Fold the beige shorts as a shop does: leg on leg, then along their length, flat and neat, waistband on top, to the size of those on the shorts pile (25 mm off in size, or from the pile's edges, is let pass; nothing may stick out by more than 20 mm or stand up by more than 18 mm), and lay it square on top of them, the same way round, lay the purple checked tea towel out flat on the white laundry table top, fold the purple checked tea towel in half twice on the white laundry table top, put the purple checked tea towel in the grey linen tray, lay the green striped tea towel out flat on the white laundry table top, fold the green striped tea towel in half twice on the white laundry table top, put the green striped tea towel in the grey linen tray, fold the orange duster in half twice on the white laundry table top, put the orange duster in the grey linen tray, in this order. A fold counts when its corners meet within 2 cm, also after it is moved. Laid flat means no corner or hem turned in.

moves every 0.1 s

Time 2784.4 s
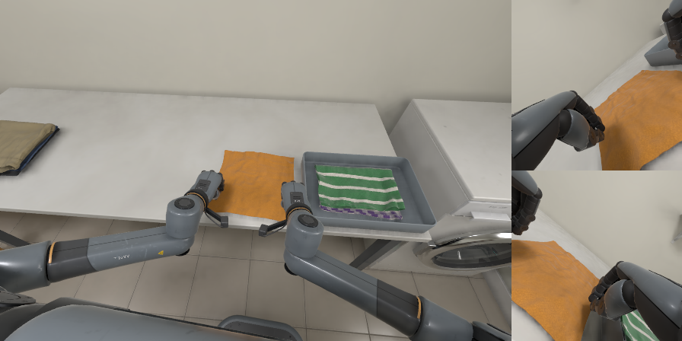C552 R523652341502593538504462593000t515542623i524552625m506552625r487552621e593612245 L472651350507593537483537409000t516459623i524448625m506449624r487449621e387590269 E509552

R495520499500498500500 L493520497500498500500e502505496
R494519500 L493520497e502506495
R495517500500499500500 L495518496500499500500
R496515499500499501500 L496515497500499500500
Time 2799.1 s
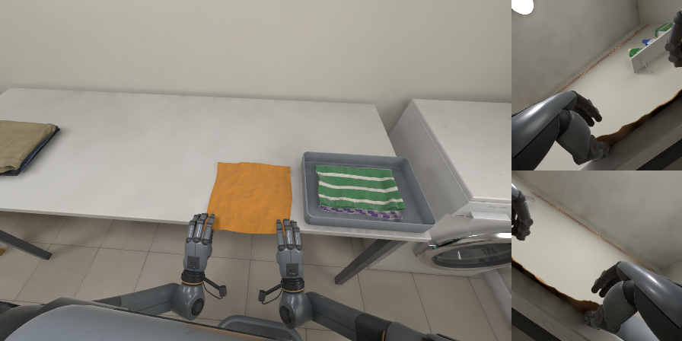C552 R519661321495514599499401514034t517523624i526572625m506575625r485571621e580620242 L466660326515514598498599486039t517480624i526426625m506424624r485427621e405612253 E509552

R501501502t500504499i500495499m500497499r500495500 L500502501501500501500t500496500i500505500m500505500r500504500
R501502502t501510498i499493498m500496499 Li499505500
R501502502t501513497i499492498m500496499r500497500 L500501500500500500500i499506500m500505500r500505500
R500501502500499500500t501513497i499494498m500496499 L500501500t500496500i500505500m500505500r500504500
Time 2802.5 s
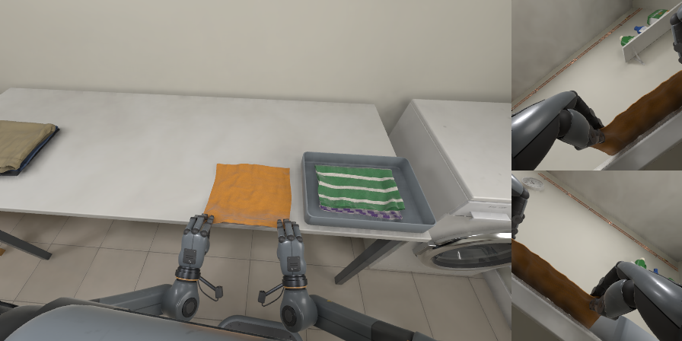C552 R519656321497536593498407536000t517543623i524554626m506553626r487547621e589616237 L466654326514535592494594465000t516462625i524449625m506450625r487452621e395605251 E509552

R500483504487500500500 L500483505487500502500
R500483505487500499500 L500483506487500502500
R501483506487500499500 L500483506487500502500
R501484506487500500500 L500484507488500502500
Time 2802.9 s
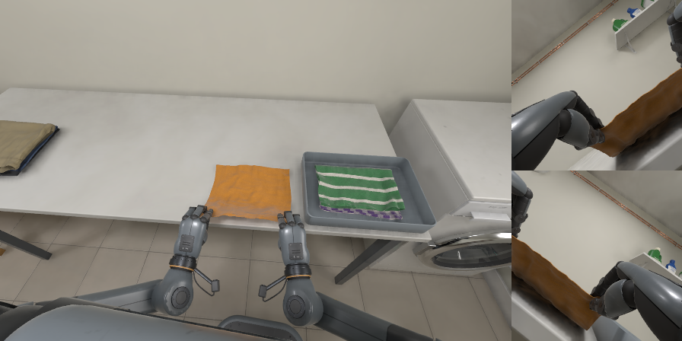C552 R519649323497554584498416554000t517543623i524554626m506553626r487547621e596612233 L466648328513554583491584447000t516461625i524449625m506450625r487452621e388596249 E509552

R500484507488500500500 L500484507488500502500
R500484507487500499500 L500484507487499502500
R501484507487500499500 L500484508487499501500
R501483507488500500500m500492496 L501484508488500501500e491485506
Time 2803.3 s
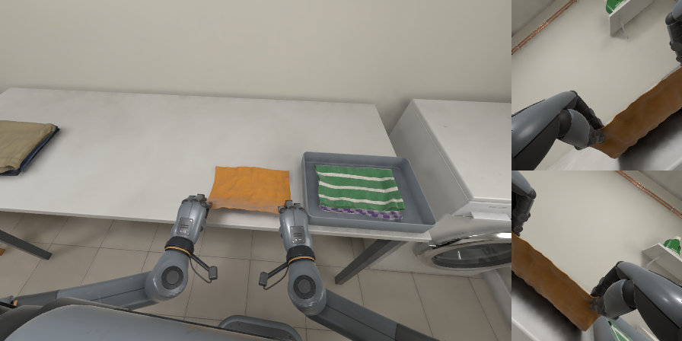C552 R520642326497570571497429570000t517543623i524554626m506553626r487547621e598611230 L466641331511570571490572431000t516461625i524449625m506450625r487452621e383589249 E509552

R501483509488500500500 L501484509488500502500
R501484510487500499500 L501483510487500502500
R500484510487500499500 L500484510487499502500
R500484509487501499500e498500515 L500485510487499502500m500507496
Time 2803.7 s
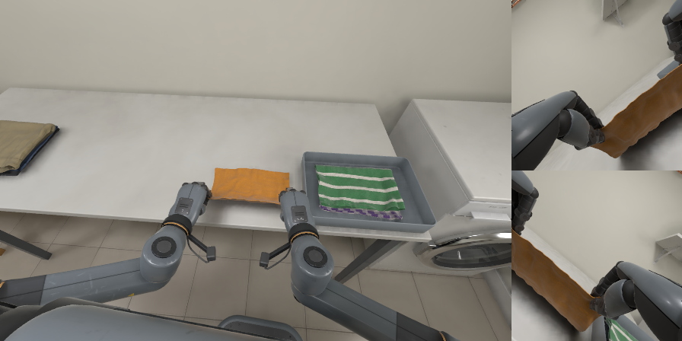C552 R520636330498583556497444583000t517544623i524554626m506553626r487547621e598611232 L466634335509583556488556418000t516461625i524449625m506450625r487452621e380584253 E509552

R501484508487501499500e498500519 L500484509487500502500
R501485508487500499500 L500485508487500502500
R500485507487500499500 L500485507487499502500
R500485506487500499500 L500485506487499502500
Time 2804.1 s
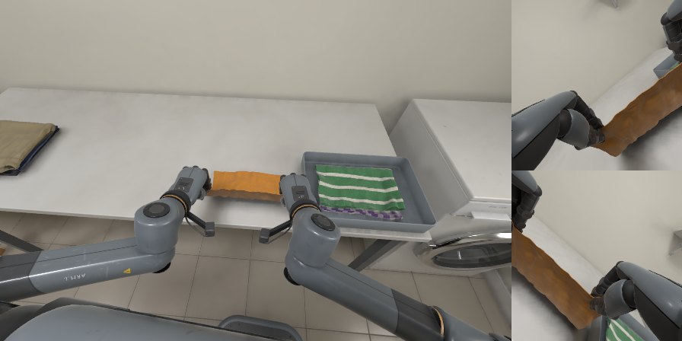C552 R520629332499592539496461592000t517544623i524554626m506553626r487547621e596611241 L467628337506592538486539409000t516461625i524449625m506450625r487452621e379578259 E509552

R500485504486500500500 L500486504487500502500
R500487502487500500500 L502487503487500502500e504508504
R500489501490500499500 L505489501490500502500e519552481
R501491500492500499500 L500492499492500502500e536577463
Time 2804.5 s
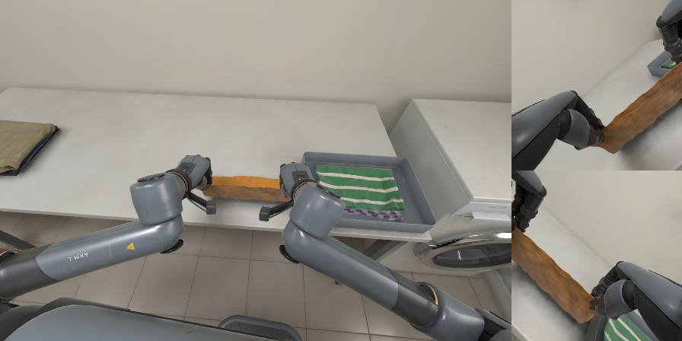C552 R520624333499598522496478597000t517544623i524554626m506553626r487547621e594611249 L468623338504597522485523404000t516461624i524449625m506450625r487452621e382585259 E509552

R500493500493500500500 L496495499492499502500e544570466
R500493500492501500500 L497495499492499502500e543550483
R500492501490501499500 L499493500490499502500e535533502
R500490501488500499500 L499490501488500502500e521515520
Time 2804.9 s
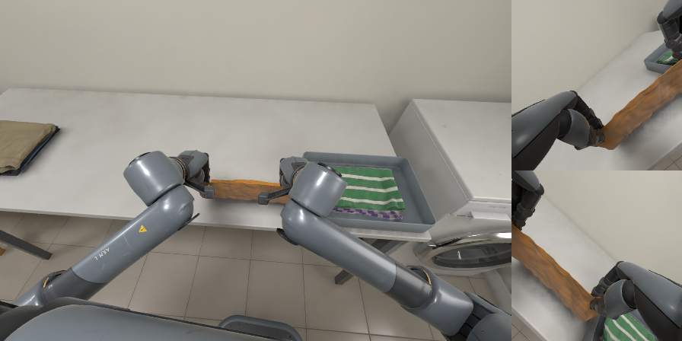C552 R520621333500600508496492600000t517544623i524554626m506553626r487547621e590611256 L467620337502600508485509401000t516461624i524449625m506450625r487452621e399608251 E509552

R500488500487500499500 L500488500487500502500
R500488499486500499500 L500488499487500502500
R501488498486500499500 L500487498487500502500
R501487497487500499500 L500487497487500502500
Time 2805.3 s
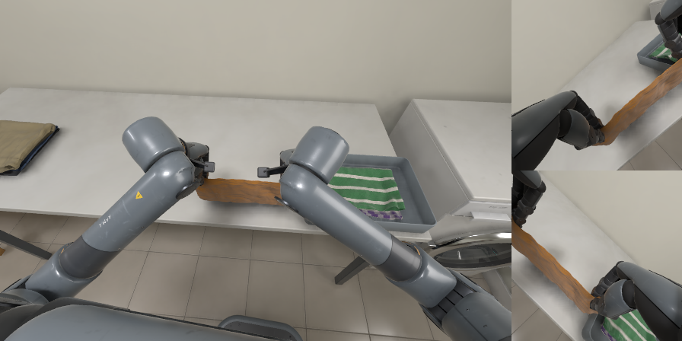C552 R520616331501599490496510599000t517544623i524555626m506553626r487547621e585609264 L467615336499600491485491402000t516461624i524449625m506450625r487452621e405610264 E509552

R500486497487500500500e488493519 L500486497487500502500
R499485496487500500500e495488522 L500485496487500502500e509494529
R499482492487500499500e507477526 L500482493487500502500e494481530
R499481488487500499500e522463529 L499480489487500502500e474463530
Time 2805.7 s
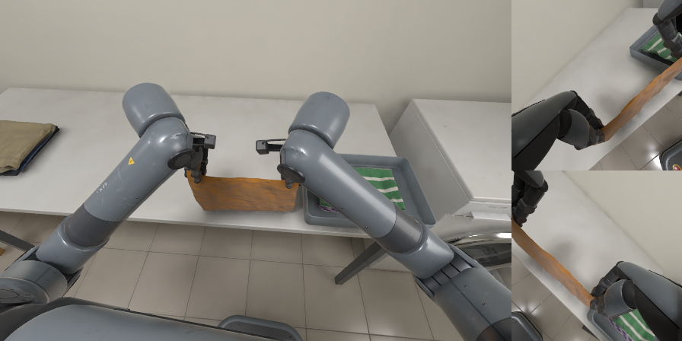C552 R519609327501595468496532595000t516544623i524555626m506553626r487547621e583604274 L467607332495595469485469406000t516461624i524449625m506450626r487452621e407606276 E509552

R499479485487500499500e527455528 L498479485487500502500e467452527
R499480483488500499500e522458523 L498480483488499502500e473456521
R499482484489501500500e516466516 L498482485490499501500e481464514
R499486487491501500500e510475511 L499486488492499501500e487472509
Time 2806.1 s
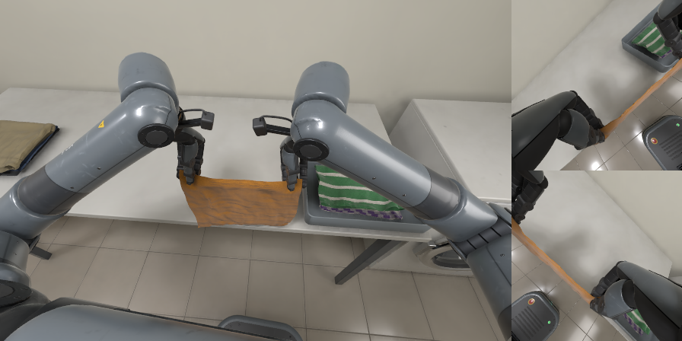C552 R519600320502588453497548588000t516545623i524555626m506553626r487547621e593586284 L466599325493588454487453413000t516461624i524449625m506450626r487452621e395588285 E509552

R499490491494500500500e506483507 L500490491494500501500e492480506
R500494494496500501500e505489504 L499494494495500500500e495488503
L499497497e497495501
R500500499499500500500
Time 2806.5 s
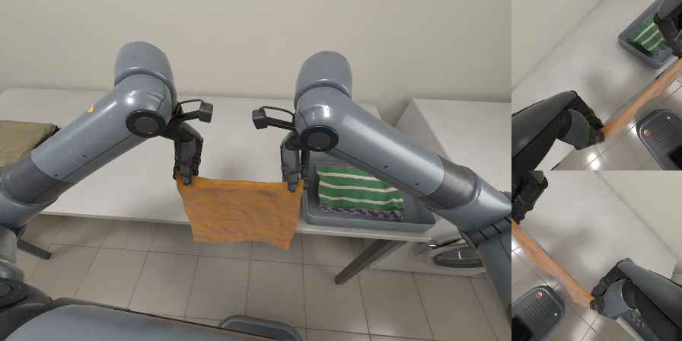C552 R519598318502586448496552586000t516545623i524555626m506553626r487547621e595581286 L465596323492586449487449415000t516461624i524449625m506450626r487452621e393582287 E509552

R500500500
L500501500
hold
hold
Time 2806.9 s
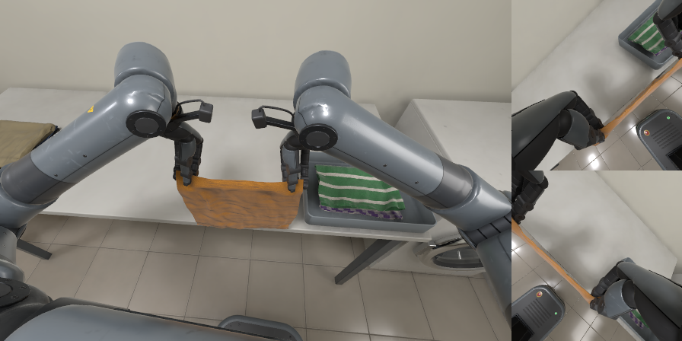C552 R519598318502585448496552585000t516545623i524555626m506553626r487547621e594580286 L465597323492586449487449415000t516461624i524449625m506450626r487452621e393582287 E509552

hold
hold
hold
hold
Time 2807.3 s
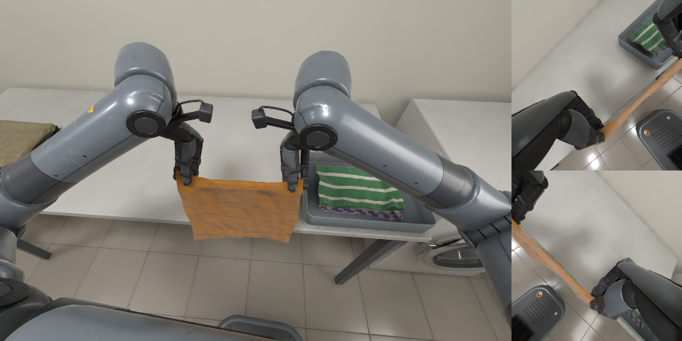C552 R519598318502585448496552585000t516545623i524555626m506553626r487547621e594581286 L465597323492586449487449415000t516461624i524449625m506450626r487452621e393582287 E509552

hold
hold
hold
hold
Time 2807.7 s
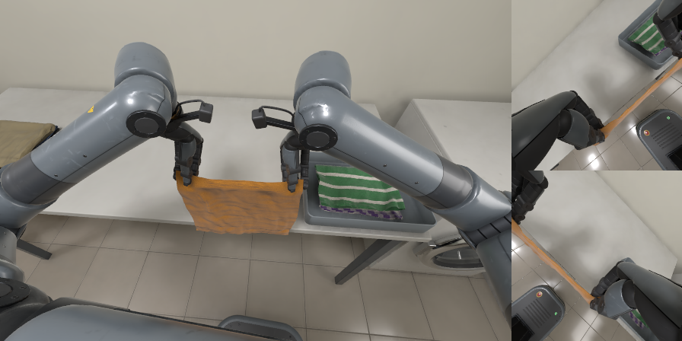C552 R519598318502585448496552585000t516545623i524555626m506553626r487547621e594581286 L465597323492586449487449415000t516461624i524449625m506450626r487452621e393582287 E509552

hold
hold
hold
hold
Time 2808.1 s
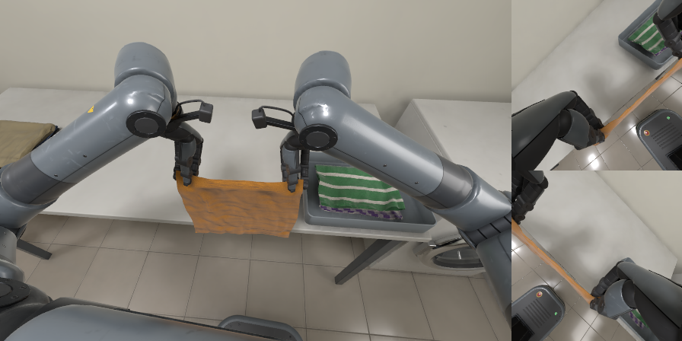C552 R519598318502585448496552585000t516545623i524555626m506553626r487547621e594581286 L465597323492586449487449415000t516461624i524449625m506450626r487452621e393582287 E509552

hold
hold
hold
hold
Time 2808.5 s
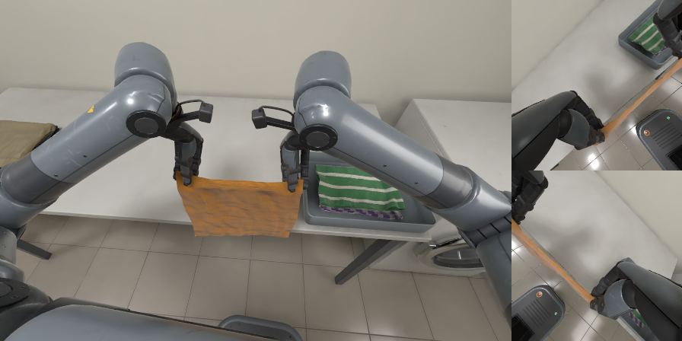C552 R519598318502585448496552585000t516545623i524555626m506553626r487547621e594581286 L465597323492586449487449415000t516461624i524449625m506450626r487452621e393582287 E509552

hold
hold
hold
hold
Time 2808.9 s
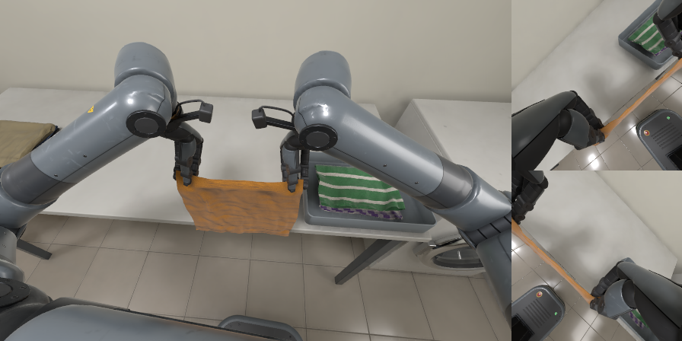C552 R519598318502585448496552585000t516545623i524555626m506553626r487547621e594581286 L465597323492586449487449415000t516461624i524449625m506450626r487452621e393582287 E509552

hold
hold
hold
hold
